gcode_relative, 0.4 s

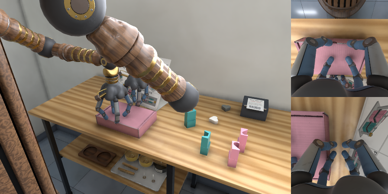R 617 -20 853, -1 13 -99, 71 -69 -10, 29, tips 0 -25 179, 24 0 179, 0 24 179, -29 0 181. L 429 -21 873, -3 0 -100, -72 70 2, 69, tips 0 46 178, 46 3 179, 0 -43 178, -44 1 178. Base. Camera -242 -589 1425, 76 44 -47, 48 -87 -4

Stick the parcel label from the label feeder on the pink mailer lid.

T1 G91 G1 X6.6 Y-10.2 Z42.3 A0.0 B0.0 C0.0 S29.3
T1 M100 (ring) 5.8 1.1 -2.4
T2 G91 G1 X7.2 Y14.8 Z26.1 A0.0 B0.0 C0.0 S60.4
T2 M100 (thumb) 0.0 -6.9 0.0
T2 M100 (index) -7.8 -3.1 0.0
T2 M100 (middle) -0.8 6.5 0.5
T2 M100 (ring) 7.9 -0.9 -0.2
